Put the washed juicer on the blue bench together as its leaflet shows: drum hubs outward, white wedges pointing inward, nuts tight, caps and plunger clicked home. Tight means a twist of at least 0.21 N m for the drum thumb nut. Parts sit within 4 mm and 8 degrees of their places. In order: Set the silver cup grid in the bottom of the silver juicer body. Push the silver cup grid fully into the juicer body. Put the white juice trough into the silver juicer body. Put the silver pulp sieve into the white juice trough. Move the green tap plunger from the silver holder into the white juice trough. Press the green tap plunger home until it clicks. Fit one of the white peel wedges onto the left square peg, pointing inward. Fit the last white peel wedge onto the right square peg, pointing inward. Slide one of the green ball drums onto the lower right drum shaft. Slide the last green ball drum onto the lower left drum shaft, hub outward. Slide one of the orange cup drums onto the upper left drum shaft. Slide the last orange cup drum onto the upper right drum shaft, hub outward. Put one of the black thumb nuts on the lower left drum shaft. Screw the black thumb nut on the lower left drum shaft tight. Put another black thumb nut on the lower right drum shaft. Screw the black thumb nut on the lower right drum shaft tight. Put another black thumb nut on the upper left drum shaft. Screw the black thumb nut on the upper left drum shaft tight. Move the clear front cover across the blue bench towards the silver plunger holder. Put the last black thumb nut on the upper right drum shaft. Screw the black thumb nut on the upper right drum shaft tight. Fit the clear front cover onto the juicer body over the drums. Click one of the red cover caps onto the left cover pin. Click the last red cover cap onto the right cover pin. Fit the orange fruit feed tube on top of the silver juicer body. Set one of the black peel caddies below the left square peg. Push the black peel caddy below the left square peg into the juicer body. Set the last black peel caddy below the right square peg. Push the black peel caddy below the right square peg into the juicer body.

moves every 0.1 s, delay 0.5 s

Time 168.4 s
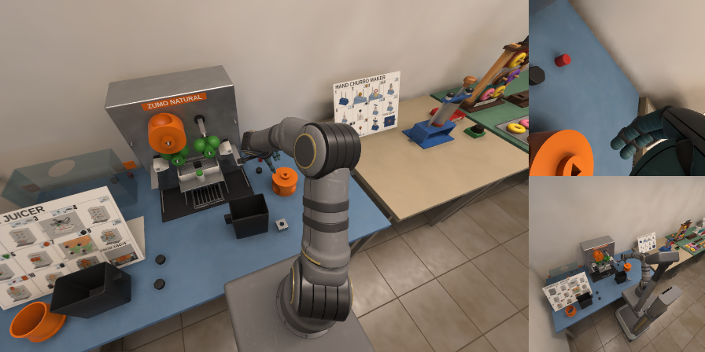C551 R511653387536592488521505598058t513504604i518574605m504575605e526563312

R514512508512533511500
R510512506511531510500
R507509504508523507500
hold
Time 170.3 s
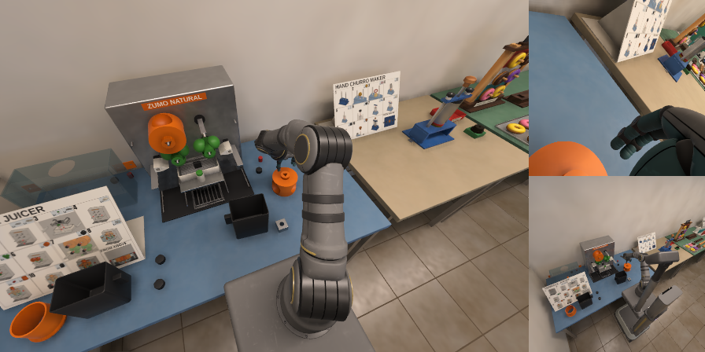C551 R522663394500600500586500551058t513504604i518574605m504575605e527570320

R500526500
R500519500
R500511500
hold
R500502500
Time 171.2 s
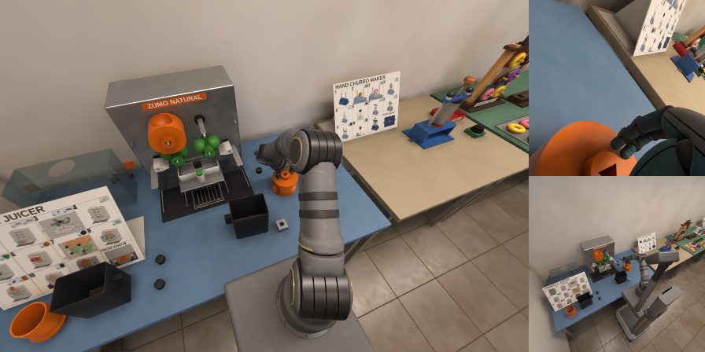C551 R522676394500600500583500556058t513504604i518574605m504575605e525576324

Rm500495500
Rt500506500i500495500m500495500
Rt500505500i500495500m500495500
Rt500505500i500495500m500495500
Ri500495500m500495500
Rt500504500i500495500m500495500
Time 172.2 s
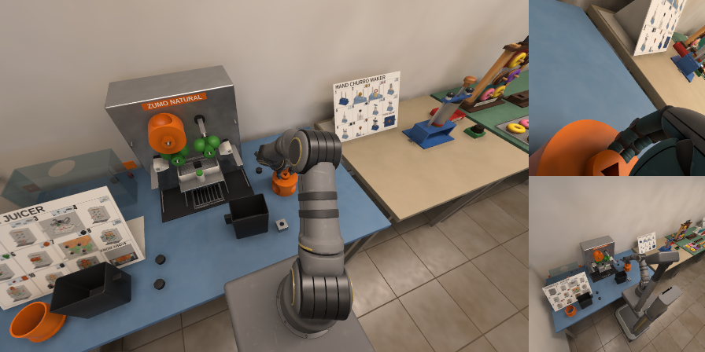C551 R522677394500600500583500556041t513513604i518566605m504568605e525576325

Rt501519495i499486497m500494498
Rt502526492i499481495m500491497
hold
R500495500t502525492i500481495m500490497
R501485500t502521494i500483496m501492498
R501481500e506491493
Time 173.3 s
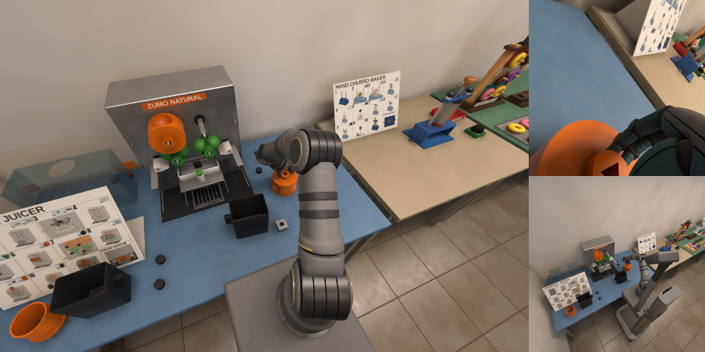C551 R522675394500600500583500556033t513517604i518562605m503563605e525575324

R500497500500499500500
R500490499499497499500
R501482497497494499500
R500473492495490499500
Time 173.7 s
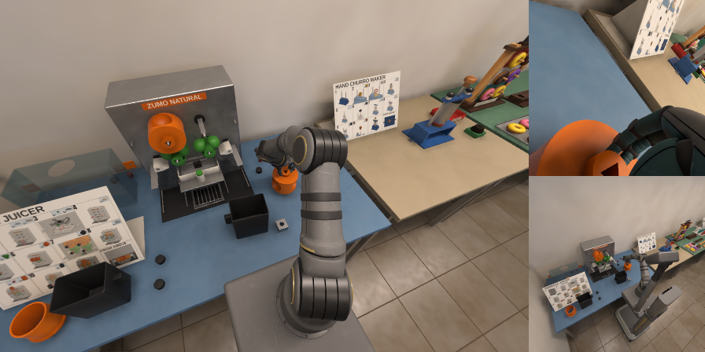C551 R522672394500600500583500556033t513517604i518562605m504563605e527574323

R500467487493486499500
R498463481492481498500
R497461475491476497500
R495460469489472496500
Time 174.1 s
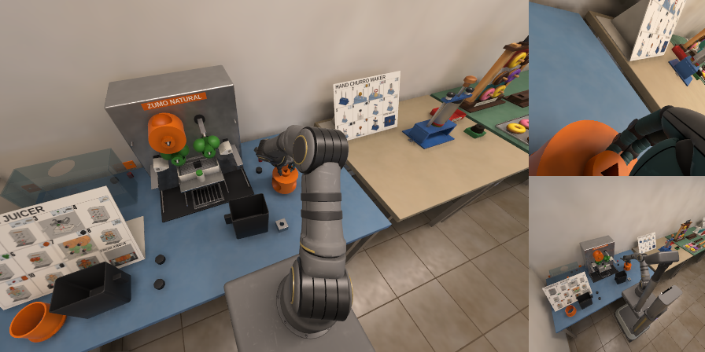C551 R522670393500600499582500557033t512517604i518562605m504563605e527573322

R492461465488468495500
R490464463489466494500
R487468462489465493500t504526492
R486472463490465492500
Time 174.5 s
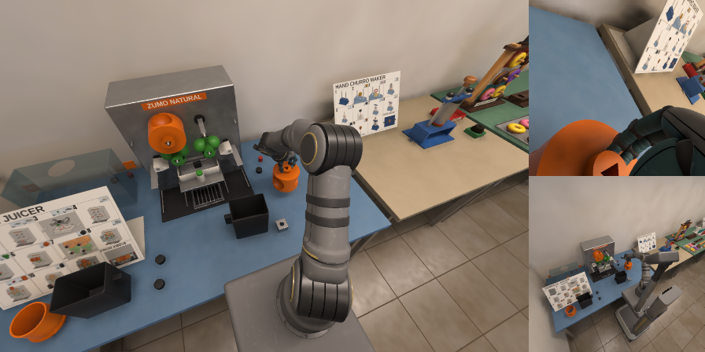C551 R522660389503600492571504570033t512517604i518562605m504563605e529566316

R484475464491464492500
R483477466493464491500
R482479468494464491500
R481481469495464490500
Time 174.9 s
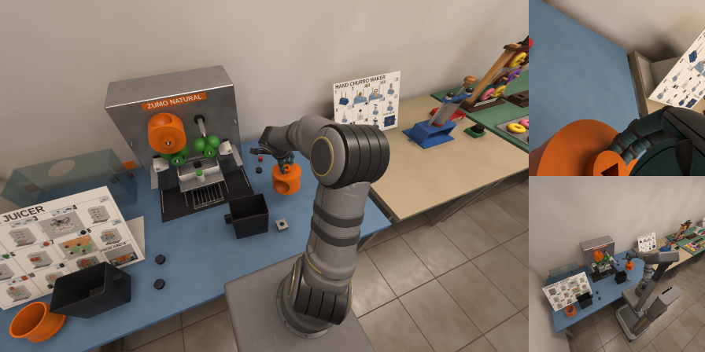C551 R519648377513598483543510590033t512517604i519562605m504563605e530556302

R481482471495464489500
R479484473496464488500
R479485475497464488500
R478486476499464487500
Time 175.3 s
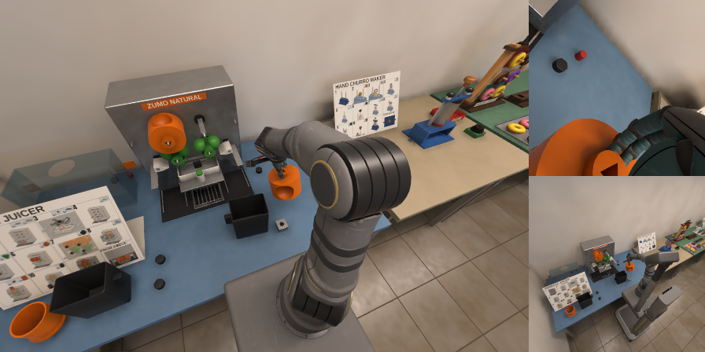C551 R515640366529594483505516599033t514517604i519562605m504562605e527550287

R478486477500465487500
R478487479501465486500
R478488481501466486500
R478489483502466485500
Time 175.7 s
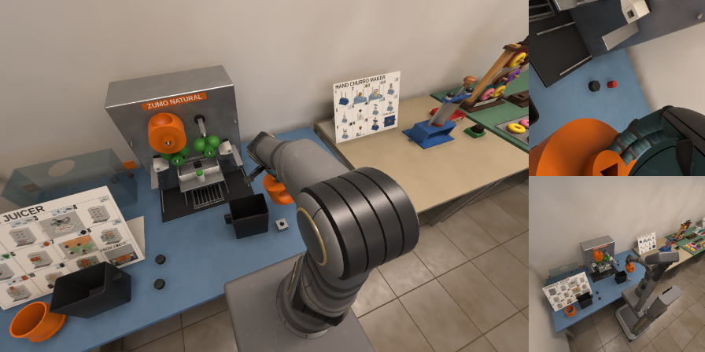C551 R509634356546589494468523592033t514517604i519562605m504562605e521548272

R478489485503466484500
R478490487504466483500
R477491488505467483500e507503485
R477491490505467482500t500526492m500491497e506503488
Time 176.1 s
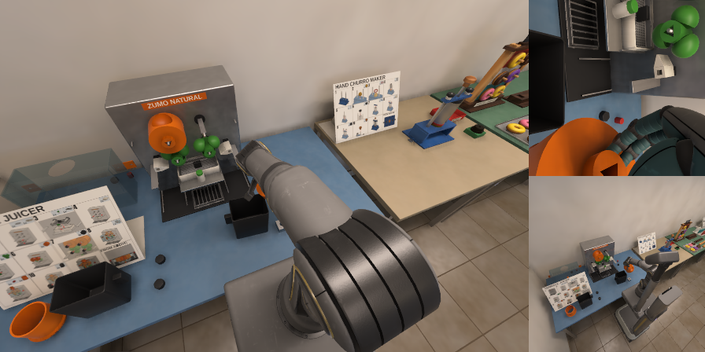C551 R502629349557581516438530573033t514517604i519562605m504562605e520549260

R478492492506468482500
R477492494507468481500
R478492497507469481500
R478493499508469480500
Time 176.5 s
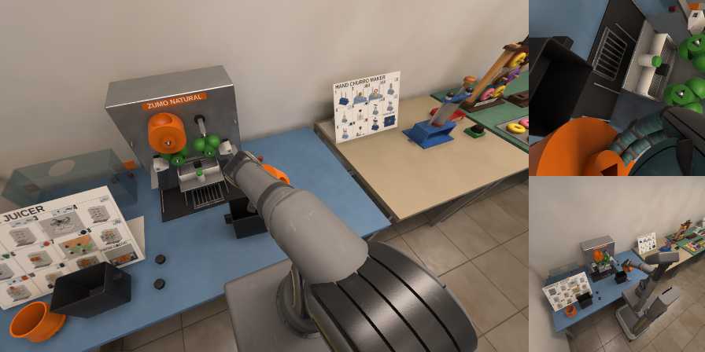C551 R495626345559569542421540546033t515517604i519562605m504562605e522550253

R478493501509469480500
R477493502510469480500
R478493504510470479500
R478493507510471479500
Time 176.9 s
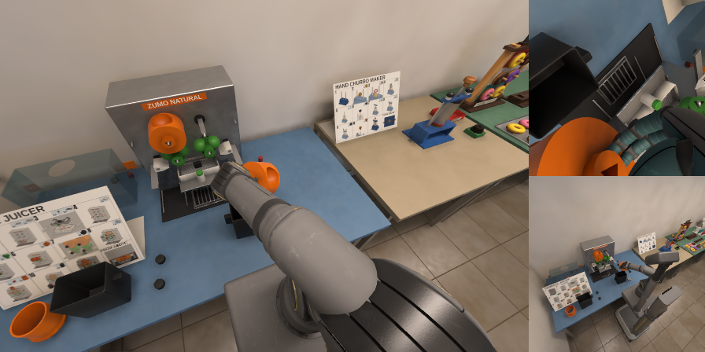C551 R487623343552553567419555519033t514517604i519562605m504562605e525551250

R478493510511471478500
R478493513511472478500
R479493515512472478500
R480494517512473478500
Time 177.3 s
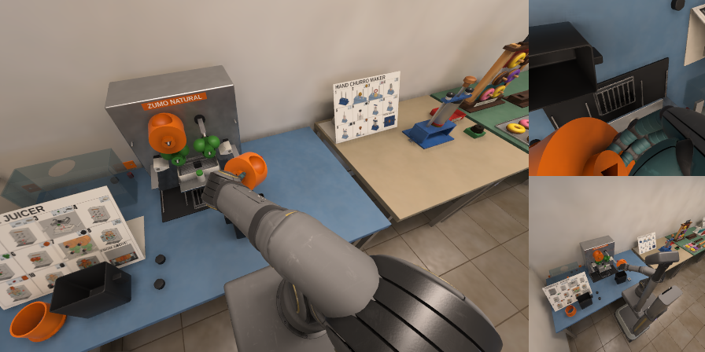C551 R479620344535535587430571499033t514517604i519562605m504562605e526551251

R481494519512473479500
R483494520511476480500
R486495520511479482500
R490495518509482485500
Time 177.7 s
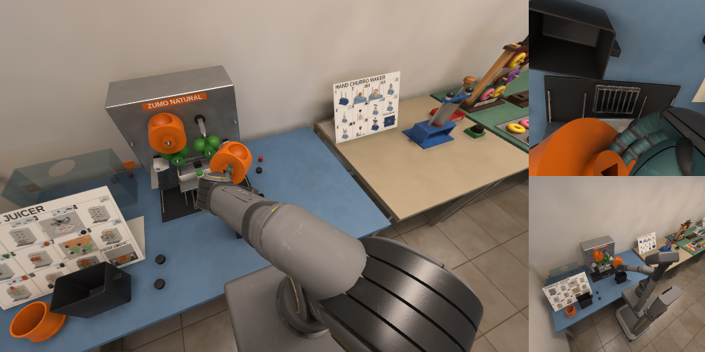C551 R471618347511519598452587489033t513517604i519562605m504562605e525550254

R493496516508485487500
R495497512507488489500
R497497510506490491500
R498498506
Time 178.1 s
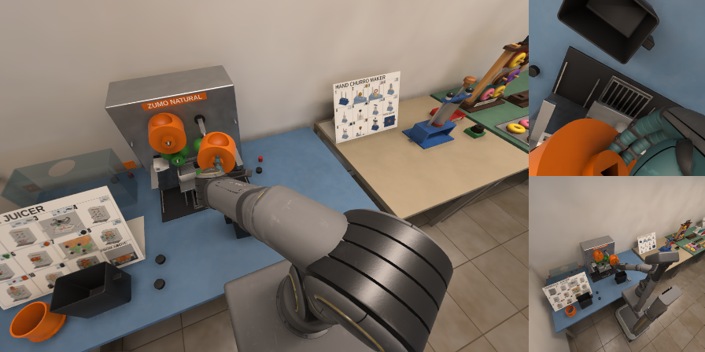C551 R464616353484507599478597490033t513517604i519562605m504563605e523549260

hold
hold
hold
Rt504526492
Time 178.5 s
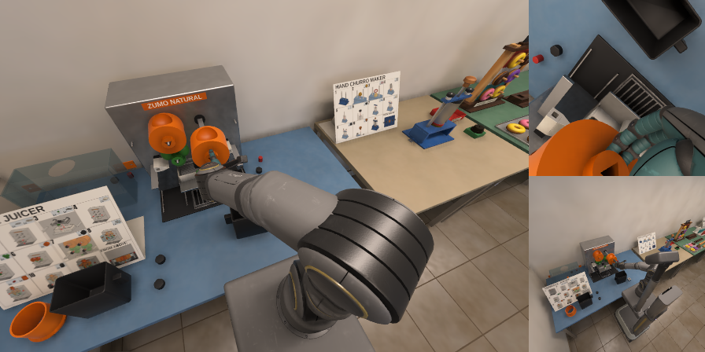C551 R461615358468502595494600496032t512517604i519562605m504563605e521548265

hold
hold
hold
R502498502
hold
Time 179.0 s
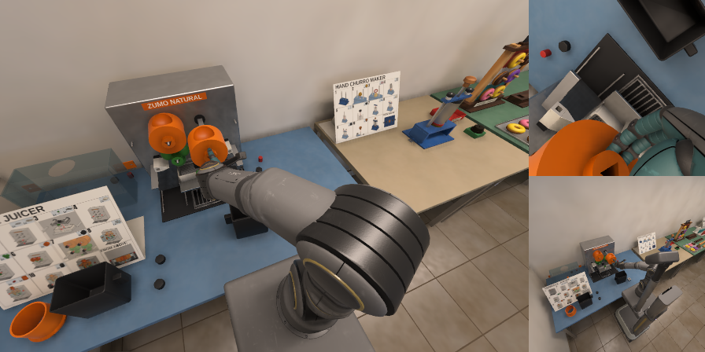C551 R460614359464501593498600498032t512517604i519562605m504563605e521548266

hold
hold
hold
R500499503502500501500
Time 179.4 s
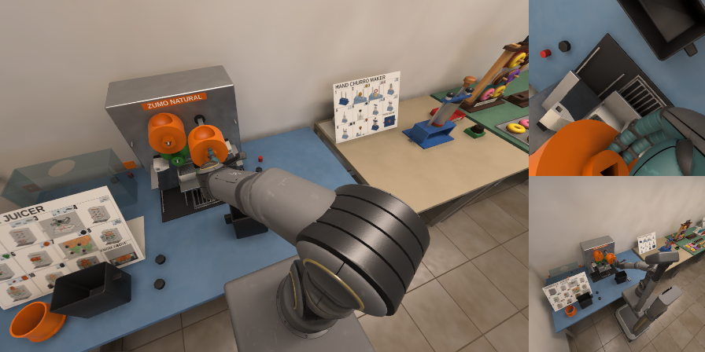C551 R460614359464501593498600498033t513517604i519562605m504563605e521548266

R499499505502499502500
R498499506
R498499506
R499499505
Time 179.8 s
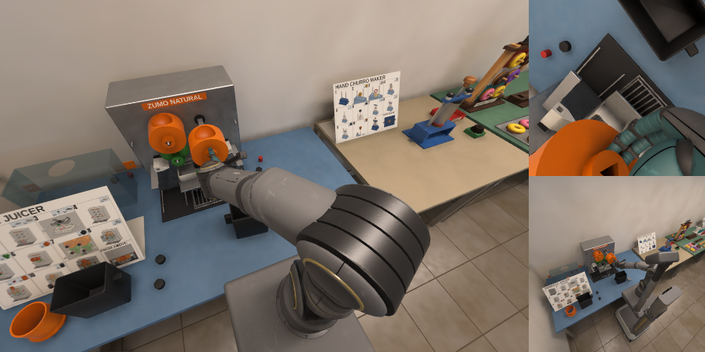C551 R460614360464501593498600498033t513517604i519562605m504562605e521548266

R499499506501500500500
R498498507
R498498508
R497499509
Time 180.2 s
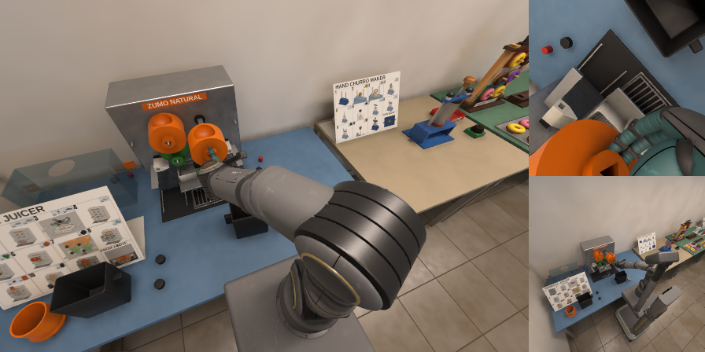C551 R460614361464499593496600500033t513517604i519562605m504562605e521548267

R497499510
R497498510
R498498510
R499498507
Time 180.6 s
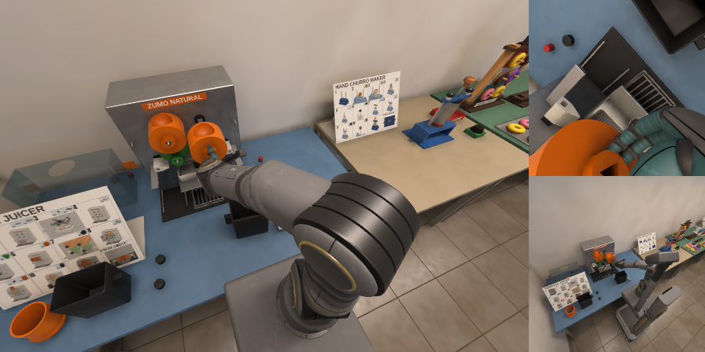C551 R459614363464499593496600500033t513517604i519562605m504562605e521548269

hold
hold
hold
R497499509
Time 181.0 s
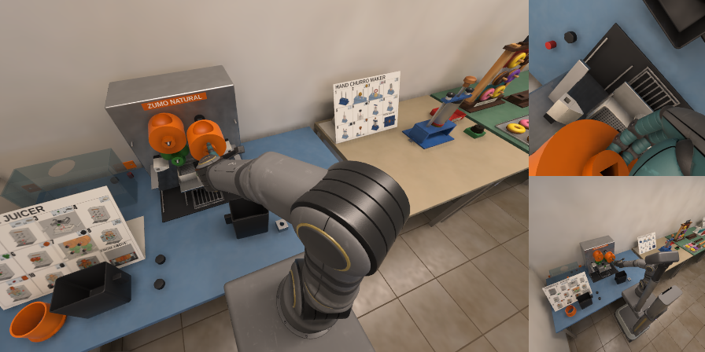C551 R458614366464499593496600500033t513517604i519562605m504562605e521548273

R494499517
R492499524
R491499526
R491499526
R491498526
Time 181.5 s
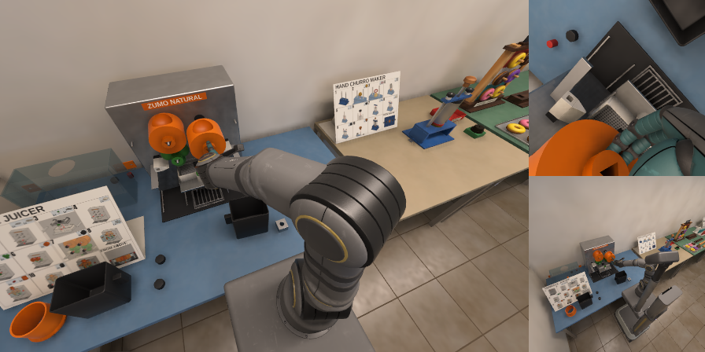C551 R457614367464499593497600500032t513517604i519562605m504562605e520548275

R491498526
R492498525
R494499520
R496499514
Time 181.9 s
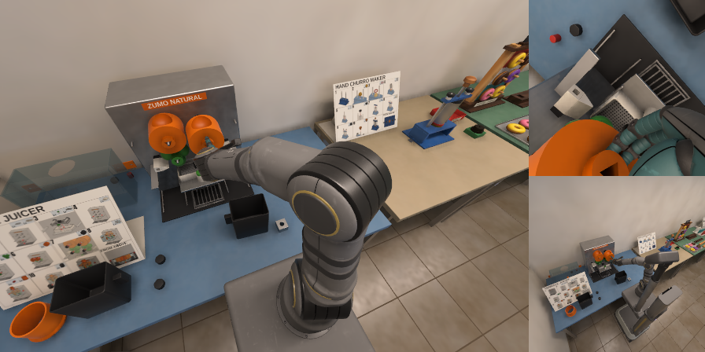C551 R455614373464499593497600500032t513517604i519562605m504562605e520549283

R498498508
R499498505
hold
hold
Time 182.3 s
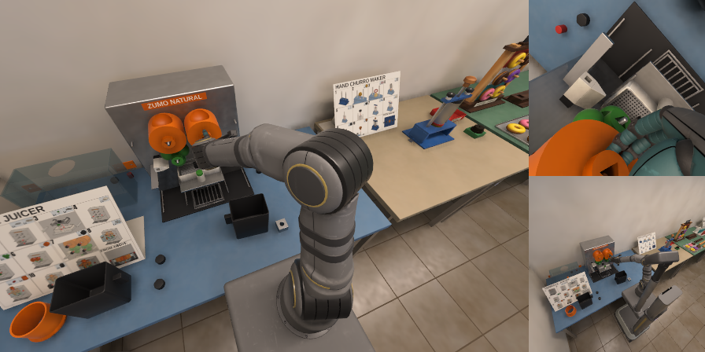C551 R451614382464499593497600500033t513517604i519562605m504562605e520552292

hold
R501499501500500500500t502514497i499491498m500495499
Rt500501500i500499500m500499500
R501499500t500499500i500501500m500501500
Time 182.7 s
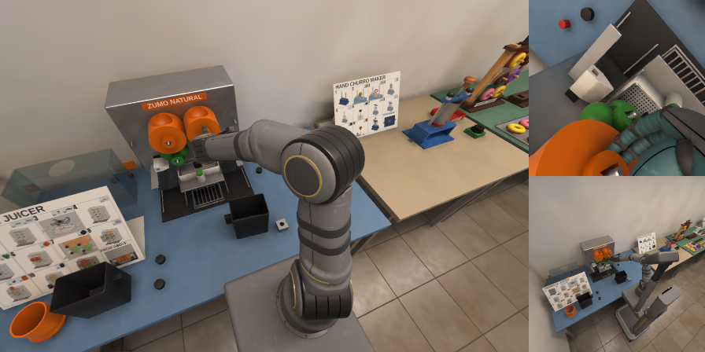C551 R450614385464499593497600500032t513517604i519562605m504563605e519553296

Rt500498500i500501500m500501500
Rt500498500i500501500m500502500
Rt500497500i500502500m500502500
Rt500491500i500508500m500508500
Rt500492500i499509500m500509500
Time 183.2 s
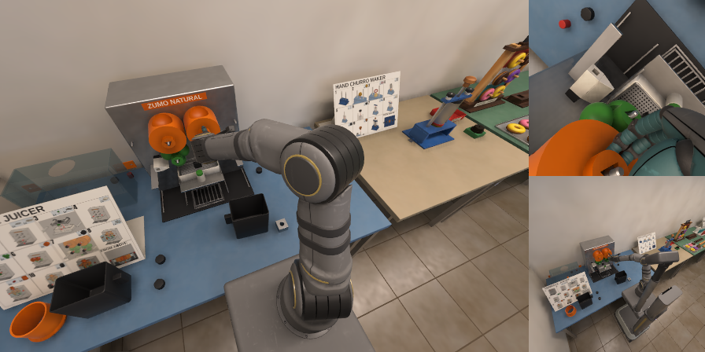C551 R450614385464499593497600500034t513516604i518563605m503563605e519553296

Rt500495500i499505500m500505500
Ri499500500m500501500
Rm500498500
hold
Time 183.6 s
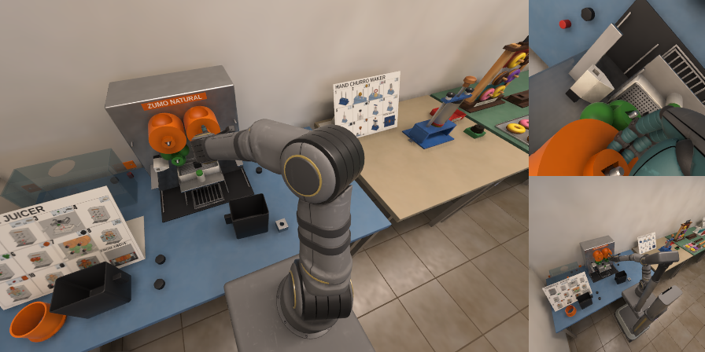C551 R450614385464499593497600500041t513513604i519566605m503567605e519553296

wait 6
R502499498
R504499492
R506499487
R507499484
R506500486
hold
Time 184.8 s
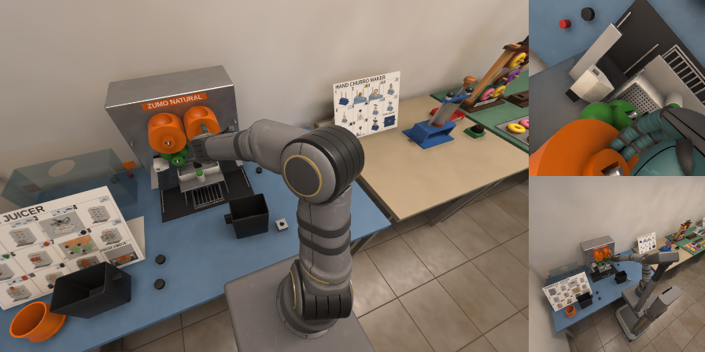C551 R450614385464499593497600500052t513507604i518572605m503572605e519553296

hold
hold
hold
hold
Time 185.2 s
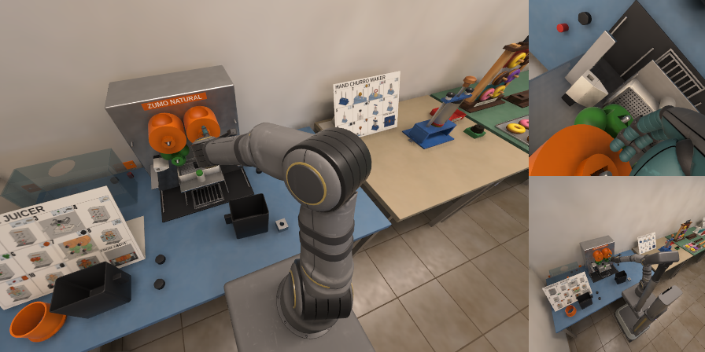C551 R452614381463499593497600500052t513507604i518572605m503572605e519552292

hold
R497504488492507505500t500501500
R493510475484514510500t500508500i500495500m500497500
R485518462477520513500t500502500i500498500m500498500e497502505
R478526456474523515500t500506500i500496500m500497500
R472532453473524515500t500499500i500499500m500499500
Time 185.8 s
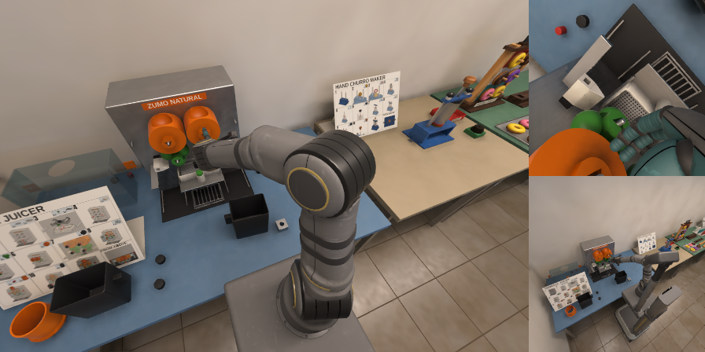C551 R452614380464499593497600500052t513507604i518572605m503572605e520551290

R469535452473524516500
R467537452473524516500i500501500
R466539452472524516500
R464540452472523516500
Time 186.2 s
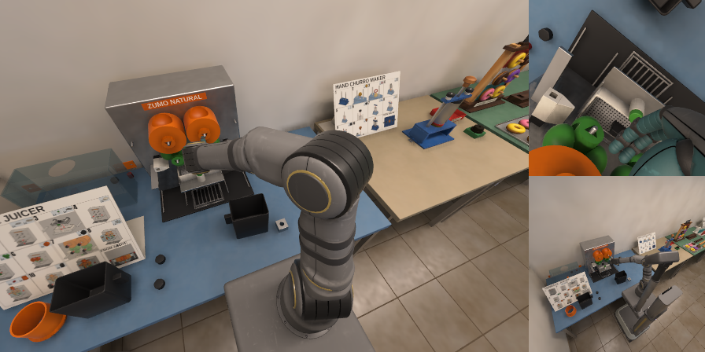C551 R450618371478512597485598485046t513511605i518569605m503570605e519551289

R464542453472523516500
R464543454473523516500
R464543455473524516500
R465544456473524516500
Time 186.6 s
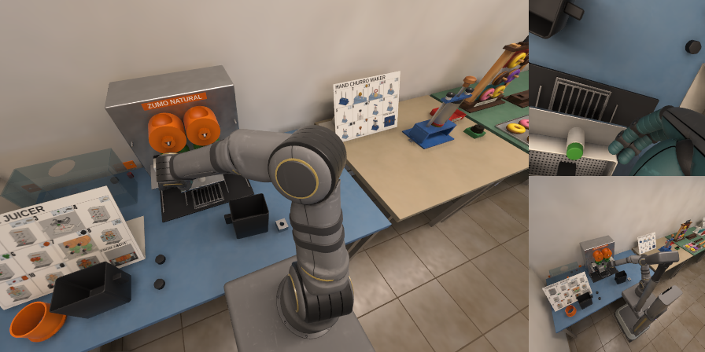C551 R440631355500539592461585464046t513510605i518568605m503569605e515554296

R465544457473524516500
R467544459473523516500
R468544461473523516500
R469544464473523517500
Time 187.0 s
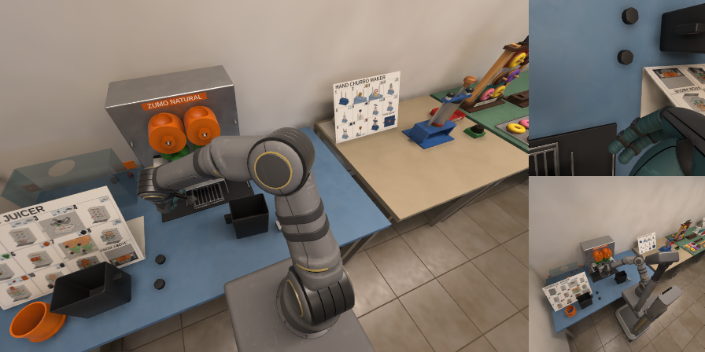C551 R429645339513567574436562455046t513510605i518569605m503569605e507560304

R472544466472524517500
R476542472473524517500
R482538479474523516500
R489527488482516512500
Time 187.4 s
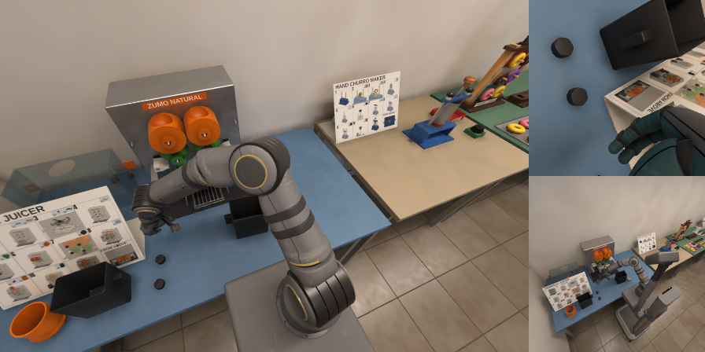C551 R417661324516588546416536461046t513510605i518569605m503569605e499568309

hold
R499504499496503503500
R501500500
hold
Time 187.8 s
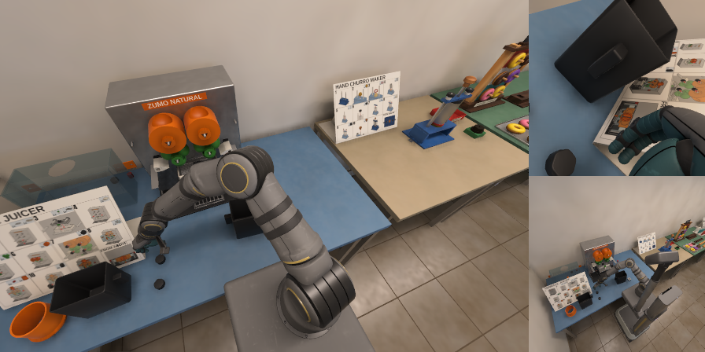C551 R408676311508599513403510479046t513510605i518569605m503569605e492577312

hold
R501513500500507500500
R501525500500514501500
R501531500500514501500
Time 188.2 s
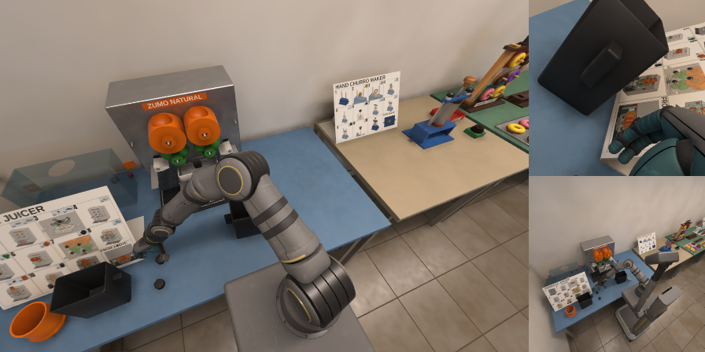C551 R406681309501600500401501489046t513510605i518569605m503569605e490581314

R500529502501509501500
R501524502
R501518502
R501511501
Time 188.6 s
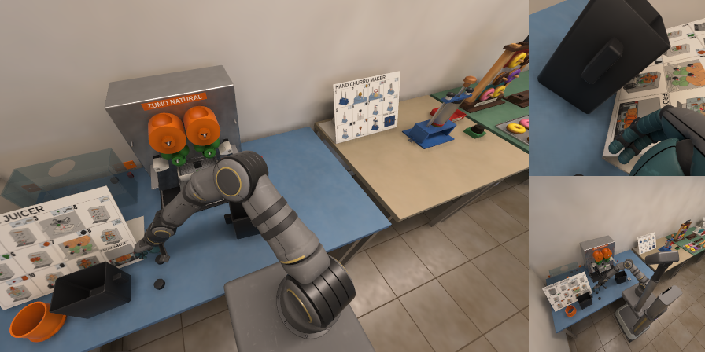C551 R406683308501600499400501493046t513510605i518569605m503569605e489581314

R501505501500501500500
hold
hold
hold
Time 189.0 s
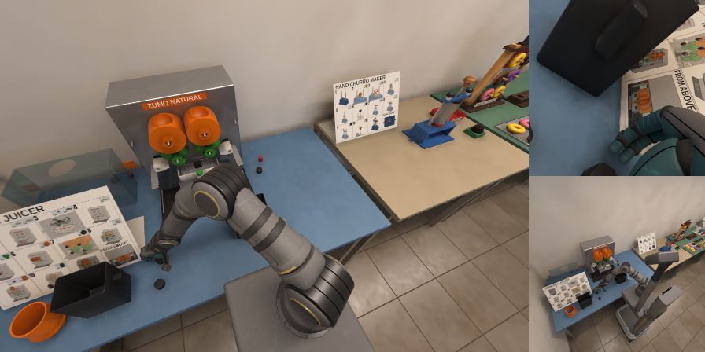C551 R406693309500600500400500503046t513510605i518569605m503569605e480583305

Rt500503500i500497500m500497500
Rt500505500i500495500m500495500
Rt500505500i500495500m500495500
Rt500505500i500495500m500495500
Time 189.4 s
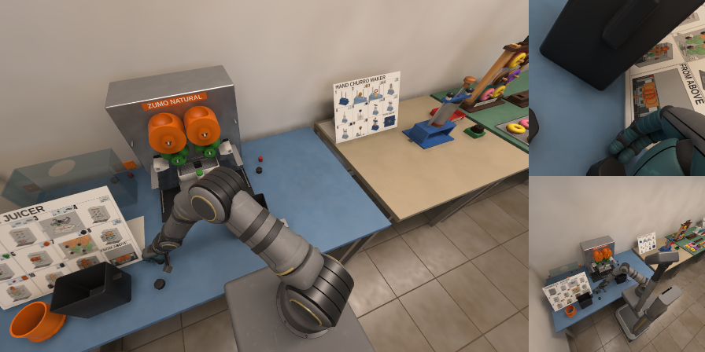C551 R406695309500600500400500504046t513510605i518569605m503569605e478585305

Rt500504500i500495500m500495500
Rt500504500i500494500m500495500
Rt500504500i500494500m500495500
Rt500504500i500494500m500495500
Rt499500500i500498500m500499500
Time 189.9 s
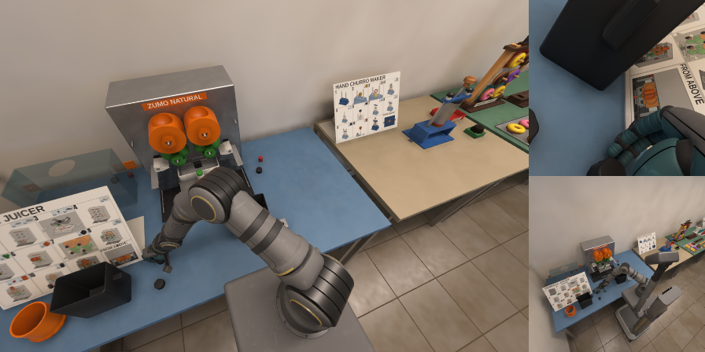C551 R406695309500600500400500504037t513514605i517564605m503564605e478585304

Rt500505499i500497499m500499499
Rt501510498i500495498m500498499
hold
R501498500i500494499m500497499
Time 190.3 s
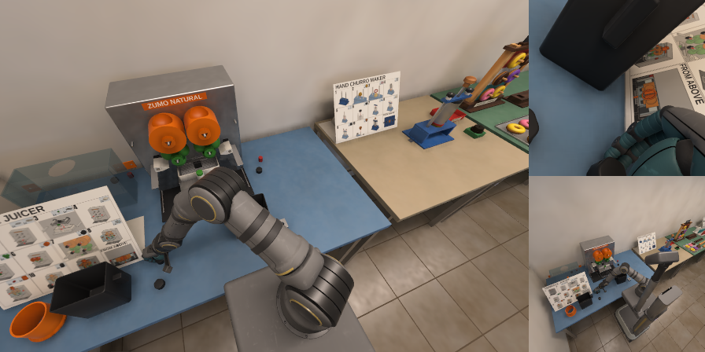C551 R406695309500600500400500504028t513518605i517558606m503559605e478585304

R501490500
R500482500
R500482500
hold
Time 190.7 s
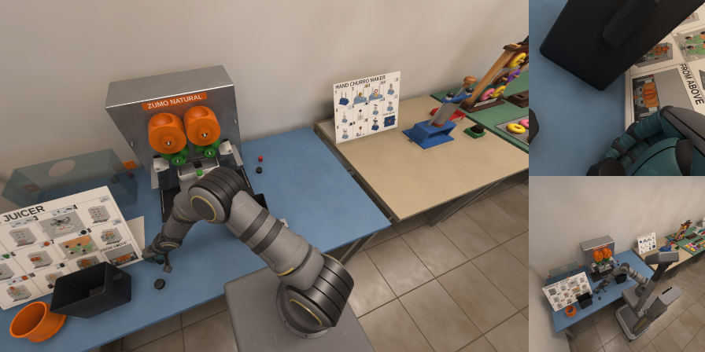C551 R406695309500600500400500504026t513519605i518557605m503558605e478585304

R501495501
hold
hold
hold
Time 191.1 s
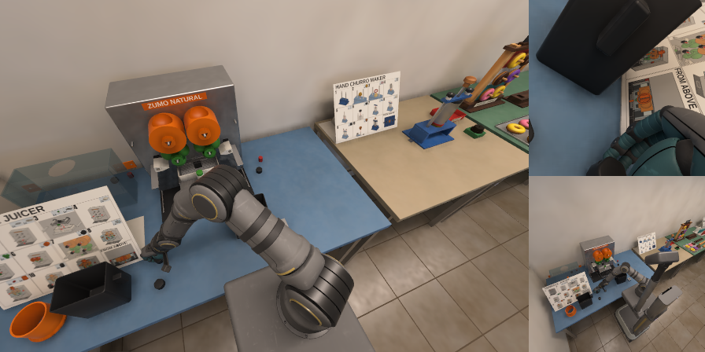C551 R406692309500600500400500504026t513519604i518557606m503558605e479583304

R503487512510494498500
R507475525519489496500
R511465539528484494500
R514461549531482493500
R517459554533482492500
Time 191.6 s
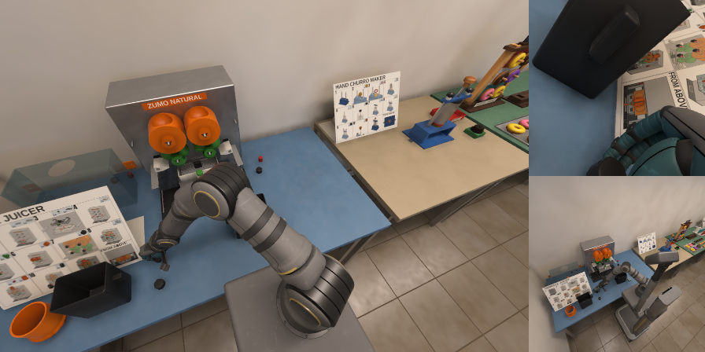C551 R406690309500600500400500504026t513519604i518557606m503558605e480581305

R518458556534482492500
R519459554534481492500
R519459553534481492500
R520461551534481492500
